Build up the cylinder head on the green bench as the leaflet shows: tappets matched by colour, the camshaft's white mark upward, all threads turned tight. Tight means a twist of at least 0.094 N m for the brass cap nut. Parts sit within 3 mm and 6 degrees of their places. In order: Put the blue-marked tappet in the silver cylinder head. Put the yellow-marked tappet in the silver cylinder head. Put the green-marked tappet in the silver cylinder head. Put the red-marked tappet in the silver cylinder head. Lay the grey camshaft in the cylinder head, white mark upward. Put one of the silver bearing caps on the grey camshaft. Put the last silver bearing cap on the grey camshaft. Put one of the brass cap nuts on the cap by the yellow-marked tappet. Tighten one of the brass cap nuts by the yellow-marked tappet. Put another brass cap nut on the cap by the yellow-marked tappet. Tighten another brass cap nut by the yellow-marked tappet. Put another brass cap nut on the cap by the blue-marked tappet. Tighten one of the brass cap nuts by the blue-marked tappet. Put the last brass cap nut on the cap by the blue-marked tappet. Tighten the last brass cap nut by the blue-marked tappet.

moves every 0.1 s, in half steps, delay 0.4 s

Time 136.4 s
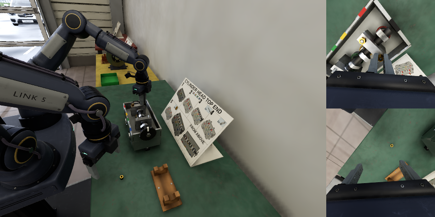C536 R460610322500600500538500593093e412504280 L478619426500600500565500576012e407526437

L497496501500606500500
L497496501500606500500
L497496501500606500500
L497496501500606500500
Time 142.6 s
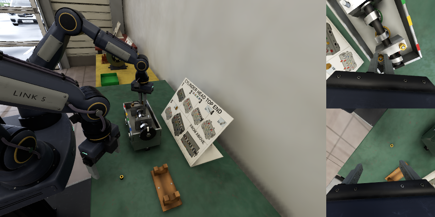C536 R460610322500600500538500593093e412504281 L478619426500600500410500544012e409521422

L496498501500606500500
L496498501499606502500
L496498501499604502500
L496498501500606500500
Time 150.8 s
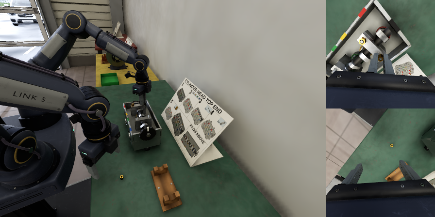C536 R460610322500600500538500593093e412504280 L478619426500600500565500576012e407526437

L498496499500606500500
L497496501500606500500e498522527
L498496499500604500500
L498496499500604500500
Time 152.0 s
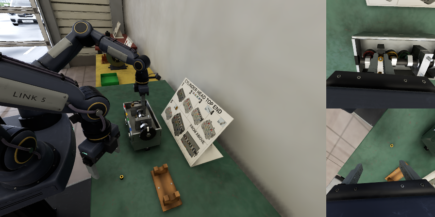C536 R460610322500600500538500593093e412504280 L478619426500600500525500403012e407536449

hold
hold
L496498501500492500500
L496500501500454500500
L496500499500416500500
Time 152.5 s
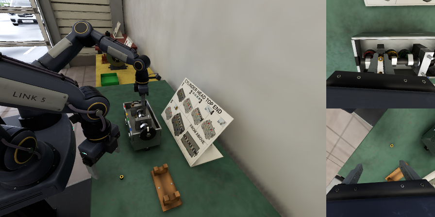C536 R460610322500600500538500593093e412504280 L478619426500600500525500403021e407536449

L499498497500398500500
L498498499501394498500
L497498501501394498500e501486485
L498498499500392500500
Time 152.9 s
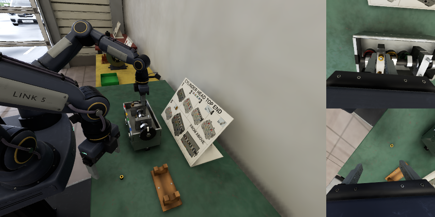C536 R460610322500600500538500593093e412504280 L477619426500600500547500412021e407534448

L497498501500392500500
L498498499500396500500
L496498499500394500500
L498498499500396500500
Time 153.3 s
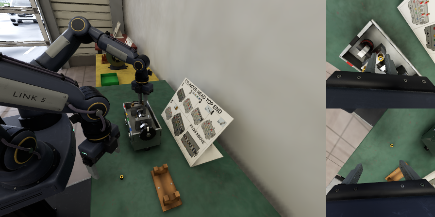C536 R460610322500600500538500593093e412504280 L477619426500600500596500473021e407531443

L497498501501396498500
L497500501501396498500
L496500499498394499500
L498498499498394499500
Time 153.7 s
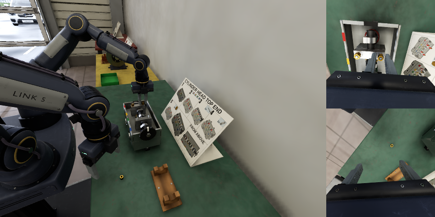C536 R460610322500600500538500593093e412504280 L477619426500600500586500550021e407527438

L497498501500394500500
L498498499500396500500
L498498499500396500500
L497498501500396500500
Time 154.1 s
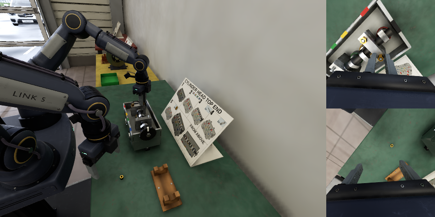C536 R460610322500600500538500593093e412504280 L477619426500600500524500597021e408524432

L497498501500396500500
L497498501500394500500
L498498499500394500500
L498500499500394500500
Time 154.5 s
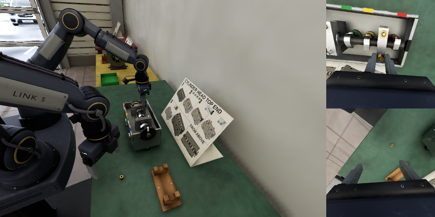C536 R460610322500600500538500593093e412504280 L477619426500600500447500585021e409522425

L498500499500396500500
L497498501501394498500
L496498501501396498500
L496498501500402500500
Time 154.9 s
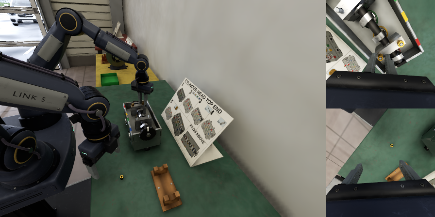C536 R460610322500600500538500593093e412504280 L478619426500600500402500520021e410521418

L498498499500438500500
hold
L497500501500498500500
L497500501500500500479
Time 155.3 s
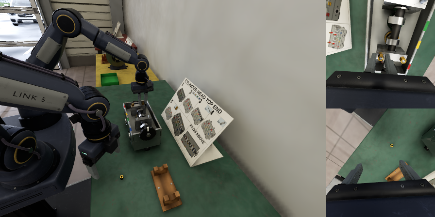C536 R460610322500600500538500593093e412504280 L477619426500600500418500443021e411520411

hold
hold
hold
hold
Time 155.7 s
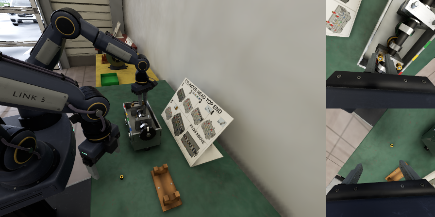C536 R460610322500600500538500593093e412504280 L478619426500600500429500430021e412521410

hold
L496498501500508500500
L496498501500546500500
L496498501500584500500e494500536
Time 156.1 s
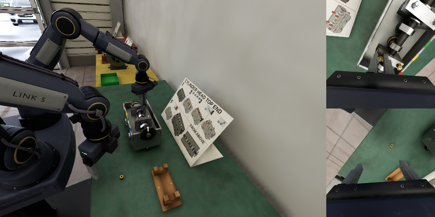C536 R460610322500600500538500593093e412504280 L478619426500600500429500430012e412521410

L496498501500602500500
L496498501500606500500
L497498501500604500500
L497498501499604502500
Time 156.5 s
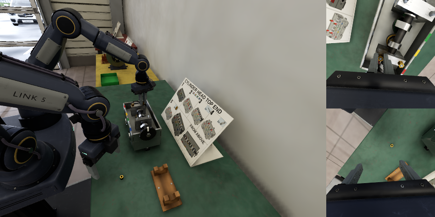C536 R460610322500600500538500593093e412504280 L478619426500600500410500457012e411520413

L497498501499606502500
L497498501500606500500
L497498501500604500500
L497498501500604500500
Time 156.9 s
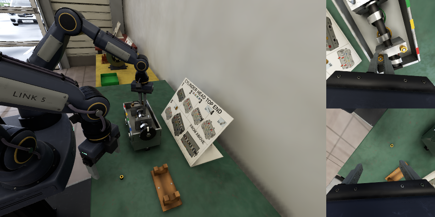C536 R460610322500600500538500593093e412504280 L478619426500600500406500535012e410521421

L497498501500604500500
L497496501500604500500
L497496501500606500500
L498496499500604500500
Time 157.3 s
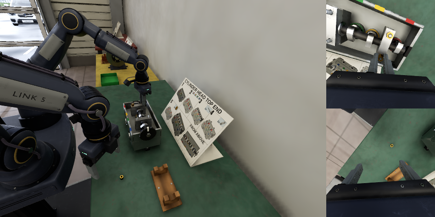C536 R460610322500600500538500593093e412504280 L478619426500600500461500592012e409523428

L498496499500606500500
L498496499500606500500
L498496499500606500500
L498496499500608500500
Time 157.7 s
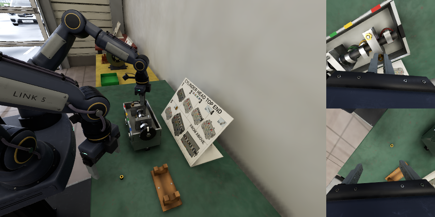C536 R460610322500600500538500593093e412504280 L478619426500600500539500592012e408525434

L498496499500608500500
L498496499500606500500
L498496499500604500500
L498496499500606500500
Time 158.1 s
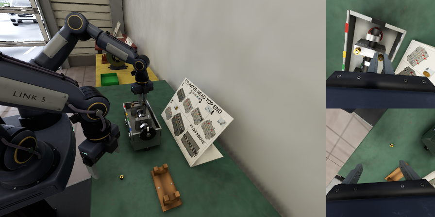C536 R460610322500600500538500593093e412504280 L478619426500600500593500536012e407528440

L498496499500604500500
L498496499500608500500e498522527
L498496499500604500500
L498496499500596500500
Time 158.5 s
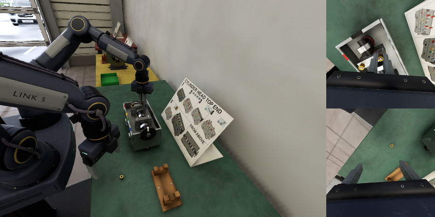C536 R460610322500600500538500593093e412504280 L478619426500600500591500458012e407532445

L497496501500562500500
hold
hold
hold
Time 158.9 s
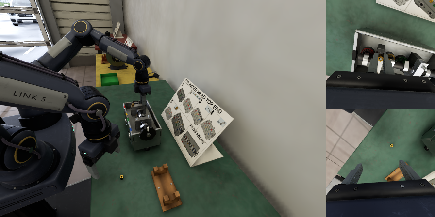C536 R460610322500600500538500593093e412504280 L478619426500600500534500406012e407536449

L496496499500502500511
hold
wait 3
L497500501
R499504508500494500460 L497488501500498500500
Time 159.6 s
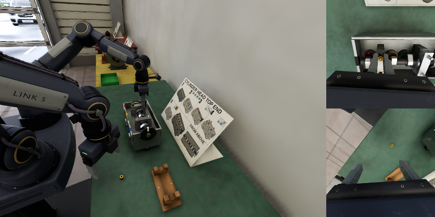C536 R460610322500600500538500593093e412504280 L478619426500600500525500403012e407536450

R503516524500484500460 L495464503500494500500
R505526535500476500460 L482452515500486500500
R506534538501470498500 L460456539500474500500
R507540536501468498500 L439468558500468500500
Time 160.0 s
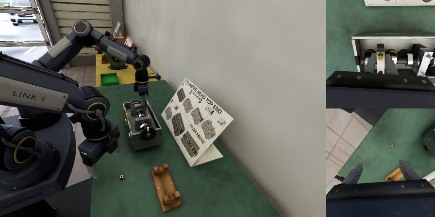C536 R460610322500600500537499593093e413503283 L477619426500600500525500403023e406536450

R504544531500466500500 L427478567500468500500
R504548527500466500500 L424488572500468500500
R503552522503466499460 L421490573500466500500
R501552515503468499460 L422490571500468500500
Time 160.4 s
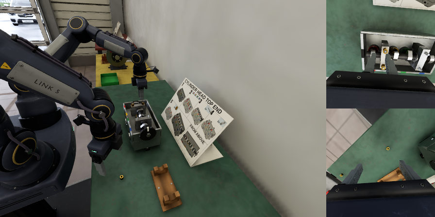C536 R461617330500600500518500598093e417498309 L472610432500600500539500408023e396528452

R501554509501466498470 L424488570500468500500
R499558504500466500500 L424490572499468502500
R499560502500468500500 L424492570499468502500
R500556500501470498500 L439502558500470500500
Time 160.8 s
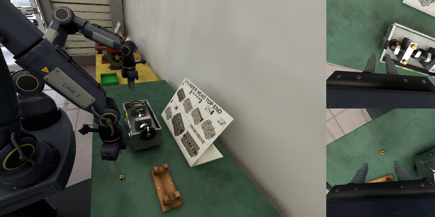C536 R463628336500600500493500600053e428502321 L455607448501600500561500421023e379521456

R498548499501474498500 L461520535500476500500
R498532499502482501500 L480524515500484500500
L492512504
R499500497
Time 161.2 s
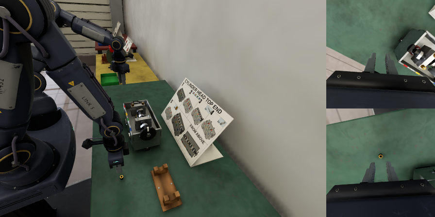C536 R463642337500600500468500595027e442509328 L439606464500600500578500438023e366516455

hold
hold
hold
hold
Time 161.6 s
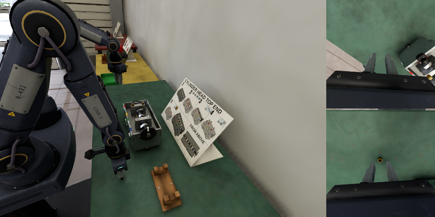C536 R463647337500600501458500591027e446512328 L435609467501600500584499446023e365516456

R501500496 L501498496
hold
L501498498
hold
hold
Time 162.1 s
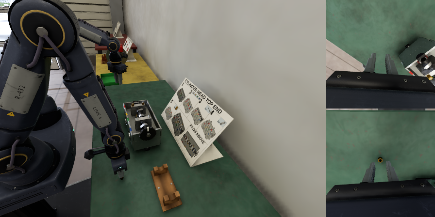C536 R463647337500600501458500591027e447512328 L435609467501600500584500446023e365517456

R498514499
R498528499498498499500
R498534499
R498534499
R498530499
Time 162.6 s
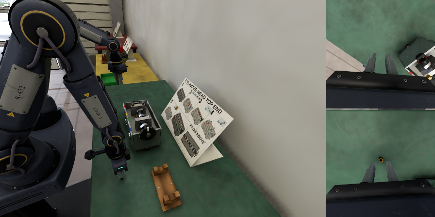C536 R463648337500600501458500591027e448513329 L436609467501600500584500446023e365517456

R499522497
R499510497
hold
hold
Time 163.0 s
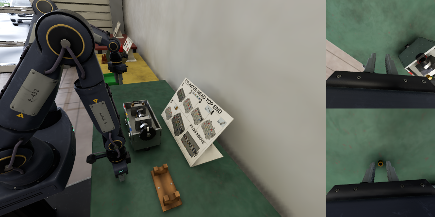C536 R463655337500600500457500590027e454520333 L436609467501600500584500446023e365517456

R498498499500498500473
hold
hold
hold
hold
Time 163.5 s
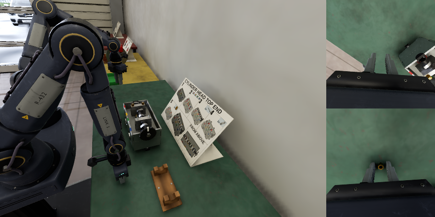C536 R463658337500600500457500590027e455521334 L436609467501600500584500446023e365517456

hold
R498496499
R498476499500496500500
R498452499500490500500
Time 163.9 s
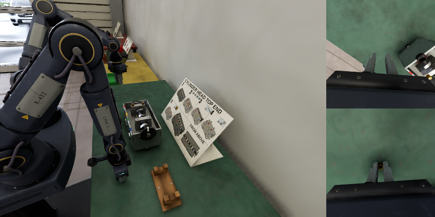C536 R463657337500600500456500590012e455521334 L436609467501600500584500446023e365517456

R497430501500478500500
R500416506500468500500
R502412513500464500500
R504416520500464500500
R505424529500466500500
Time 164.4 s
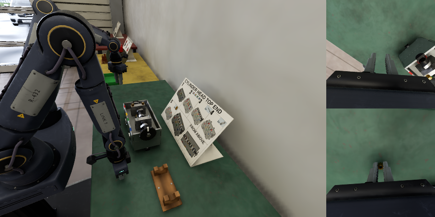C536 R463650337500600500451500587012e447513329 L436609467501600500584500446023e365517456

R506430538500464500500
R510438546500464500500
R511442554500464500500
R511452563500464500500
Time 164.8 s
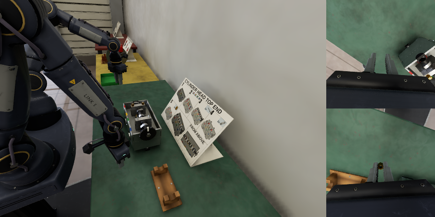C536 R464632341501600500430500571012e432503317 L436609467501600500584500446023e365517456

R513458570500464500500
R514464578500464500500
R516470585500466500500
R518474590500466500500
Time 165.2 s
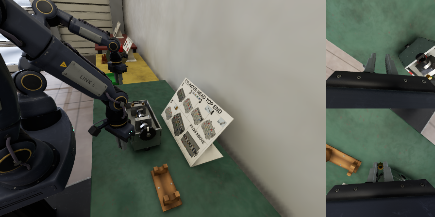C536 R466618352501600500413501549012e428501315 L436609467501600500584500446023e365517456

R517476594500464500500
R517480590500464500500
R517484583502466501500
R511502561503472499500
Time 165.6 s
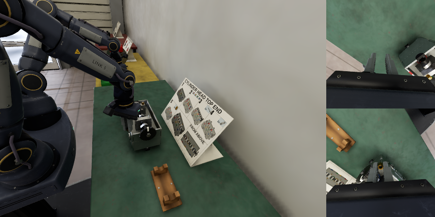C536 R470611370500600500403501524012e432503324 L436609467501600500584500446023e365517456

R506520532501472498500
R503518511500454500500e515512513
R502506501502434501500e514508496
R499500496502424501500
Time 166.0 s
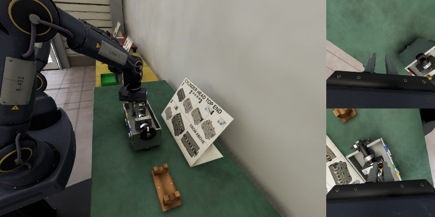C536 R473607389500600500400500498012e436508334 L436609467501600500584500446023e365517456

R497498497500420500500
R499498497501422498500
R501498498501428498500
R499498497500456500500
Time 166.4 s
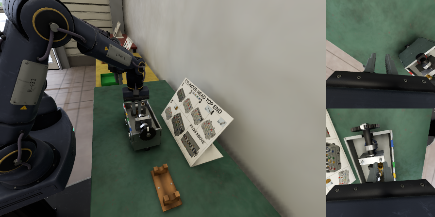C536 R474610392500600500409500459012e440510335 L435609467501600500584499446023e365517456

R499498497500486500500
hold
hold
R498516499
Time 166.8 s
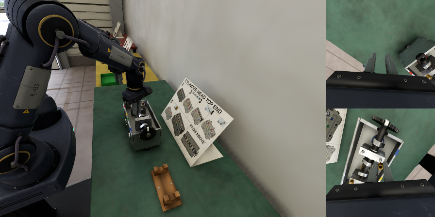C536 R474610392501600500444500417012e443511332 L436609467501600500584499446023e365517456

R498532499
R498532499
R496522499
R497518497
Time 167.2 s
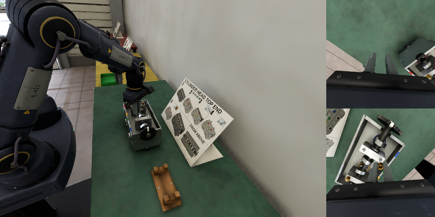C536 R474611392501600500446501416012e443512332 L436609467501600500584500446023e365517456

R499516497500506500500
R498510499500542500500
R498506499500582500500
R498506499500598500500
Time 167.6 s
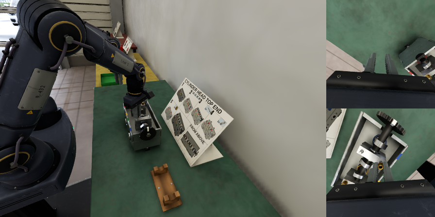C536 R474617392501600500446500416012e445513335 L436609467501600500584500446023e365517456

R498504499502602501500
R498504499502602501500
R498504499500604500500e473496531
R498504499500602500500
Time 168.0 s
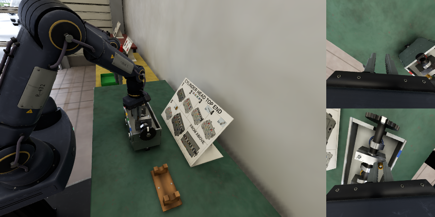C536 R474618392501600500417500444012e442513338 L435609467501600500584500446023e365517456

R498504499502602501500
R499504497502604501500
R499504497500602500500
R499504497500602500500e469504536
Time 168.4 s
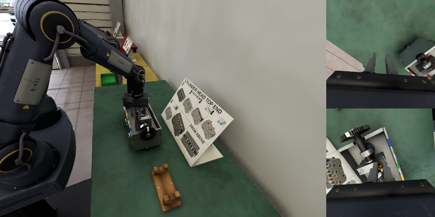C536 R474618392500600500402500517012e436511343 L436609467501600500584500446023e365517456

R499504497500604500500
R499504497500604500500
R499504497500604500500
R499504497500604500500
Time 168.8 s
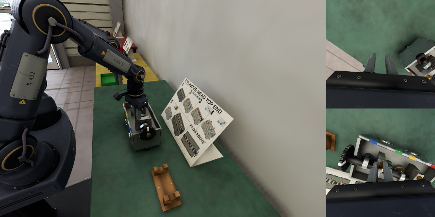C536 R474618392500600500442500581012e430511349 L435609467501600500584500446023e365517456

R499504497501602498500
R499504497501604498500
R499504497502604501500
R499504497502600501500
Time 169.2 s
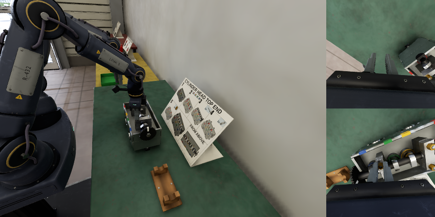C536 R474618392500600500515500599012e424512355 L435609467501600500584500446023e365517456

R499504497500604500500e465522541
R499504497500602500500
R499502497500602500500
R499502497500604500500
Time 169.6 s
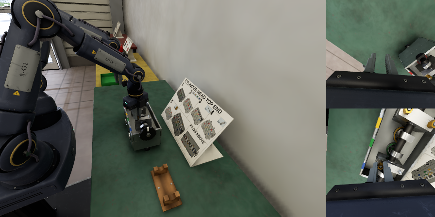C536 R474618392500600500580500560012e418514361 L435609467501600500584500446023e365517456

R499502497500596500500
R499502497500560500500
R499502497500520500500
hold
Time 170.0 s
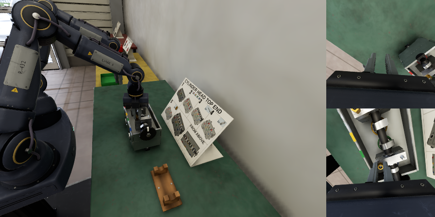C536 R474619392500600500599500487012e411519369 L436609467501600500584500446023e365517456

hold
R499502497500500500510
R499502497500500500509
hold
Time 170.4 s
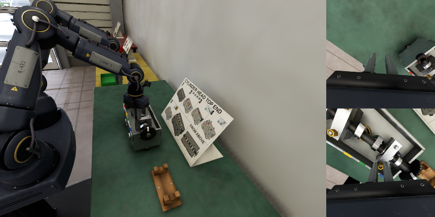C536 R474619392500600500588500453012e409521371 L435609467501600500584499446023e365517456

hold
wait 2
R499498497501492498500
R499498497500456500500
R499500497500416500500
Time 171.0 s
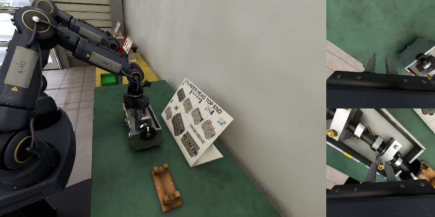C536 R474619392500600500588500452021e409521372 L436609467501600500584499446023e365517456

R499498497500398500500
R499498497500392500500e527480471
R499498497500392500500
R499500497500396500500
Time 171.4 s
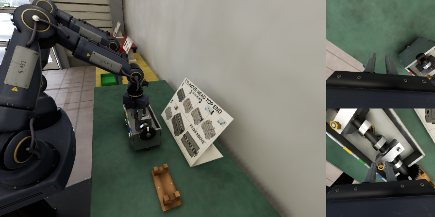C536 R474619392500600500599500483021e412519369 L435609467501600500584499446023e365517456

R499498497500396500500
R499498497500396500500
R501498498500394500500
R501500498500396500500
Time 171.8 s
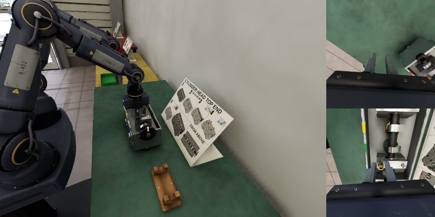C536 R474619392500600500579500561021e418514361 L435609467501600500584499446023e365517456

R499498497500394500500
R499498497500394500500
R499500497500396500500
R499500497500396500500e526500479
